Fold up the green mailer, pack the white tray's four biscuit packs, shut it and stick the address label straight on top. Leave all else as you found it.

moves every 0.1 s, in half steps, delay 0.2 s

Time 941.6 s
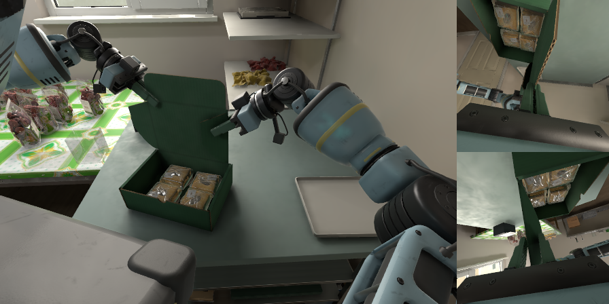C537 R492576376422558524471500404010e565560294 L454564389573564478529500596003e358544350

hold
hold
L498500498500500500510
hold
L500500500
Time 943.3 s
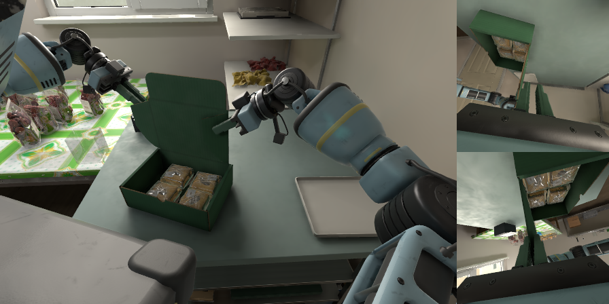C537 R492576376422558524470500405007e565560294 L437575402573564477530500595013e354551350

L498500446
L513500448
L527500453
L538500460
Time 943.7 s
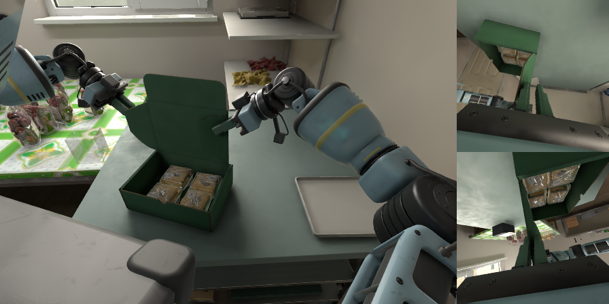C537 R492576376422558522472500404007e565560294 L436577392573564478529499596012e345552346

L547498469
R498500498510504497500 L537502472
R492502483523502494500 L515506470
R484504467533500490500e534496460 L498512466
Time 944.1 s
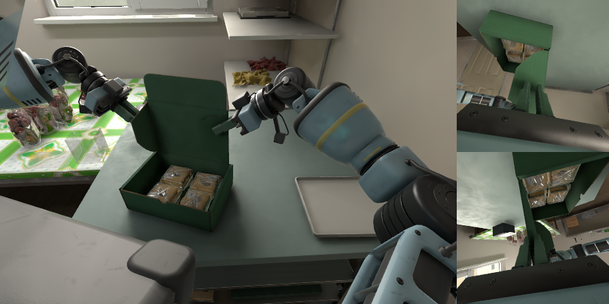C537 R493576376422558524471500404007e566560293 L443577384573565478529500596012e346552346

R484508465535500490500 L492514465e479500488
R484510467535500490500 L493518469
R487512469533498490500 L493522471
R487516469535498490500 L493526471
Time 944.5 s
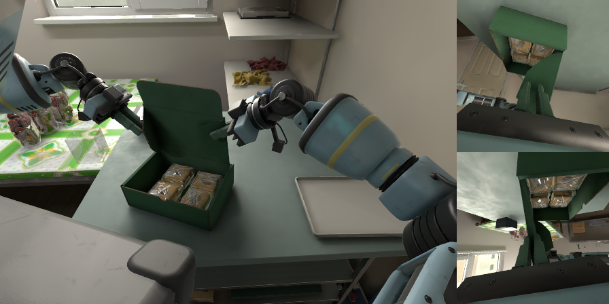C537 R491577370427556539471526408007e573559284 L443580377573564478529499596013e341552343

R487518469535498488500 L493526473
R489522469533500490500 L493528475
R489524471533498490500 L495530476
R489526473533498490500 L496532478
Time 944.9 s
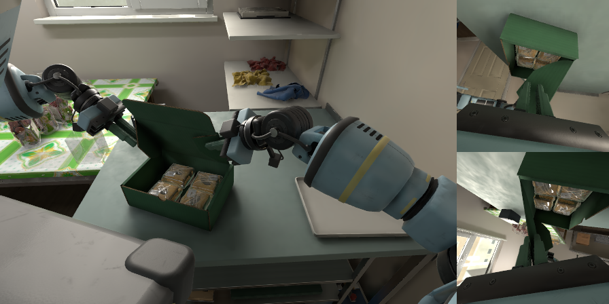C537 R488580363431550553474552418007e578561276 L441585371573564478529499596013e336555340

R489528475531498489500 L496532480
R491528475531498489500 L496534482
R490530477531498491500 L498536484
R492524483525498493500 L499528490
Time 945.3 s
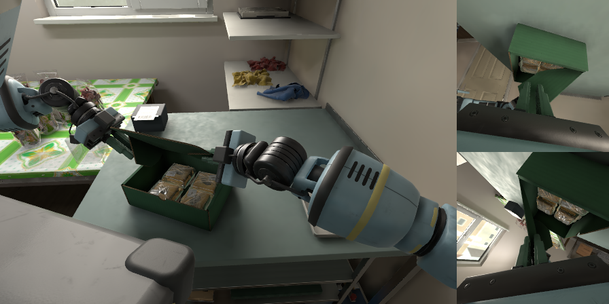C537 R487585357435539565480574435007e581567271 L439591366573564478529499596013e333557338

L500514496
hold
hold
hold
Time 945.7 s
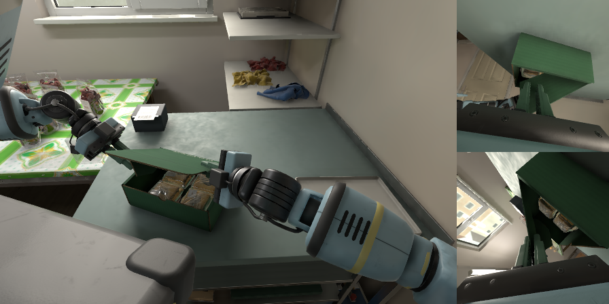C537 R486589354436532570484583447007e581573268 L439596364573564478530500596012e332559338

hold
L474464505500502502487
L448428503501502506500e476468478
L451410489503502506500e473460475
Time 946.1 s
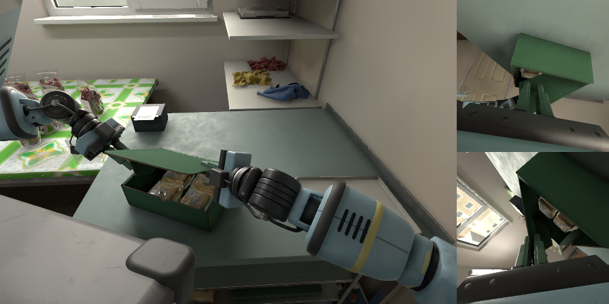C537 R486589354436532570484583447007e581573268 L437593364573565477530500595004e331558337

Re498498504 L469404471503502506500
R500502502 L492406461503502506500
L515416454503504506500
L553446454501504506500
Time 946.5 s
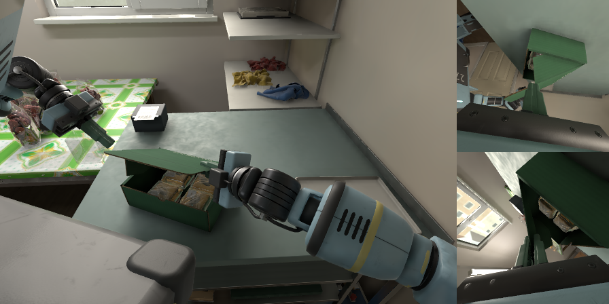C537 R486589354436532570484583447007e581573268 L430573359569568478531499595000e327550332

L584476457501502506500
L598494459503502506500e569460541
L600498461503502506500e579458540
L600500461501502506500e586458537
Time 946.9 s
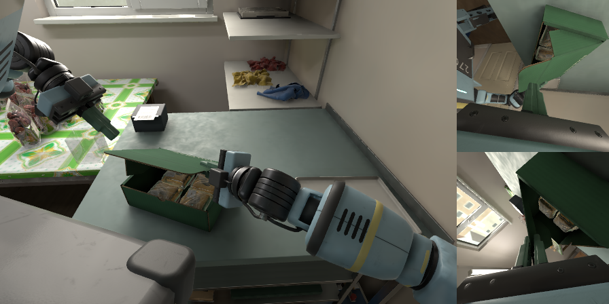C537 R485589354436532570484583447007e581573268 L446565349565572477533499594000e338542339

L599504463501502506500
L591518464503502506500
L575536468504502504500
L537540472506502499500
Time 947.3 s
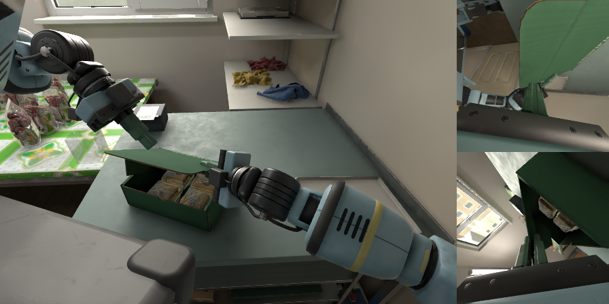C537 R485589354436532570484583447007e581573269 L467567341561576477535500594000e358534347

L503536474510500497500
L490538479515498494500
L490542483521500492500
L495548490525500491500e485492494
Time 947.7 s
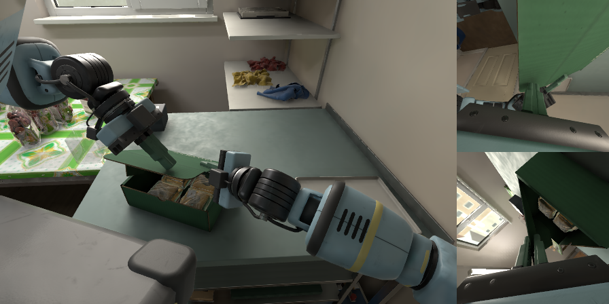C537 R485590354436532569484583447007e581573268 L472575336562576483535492593000e361533348

L496550498525500491500e493494495
L501548508523502492500e498496498
L504548516521502494500e504504504
L507542525514500497500
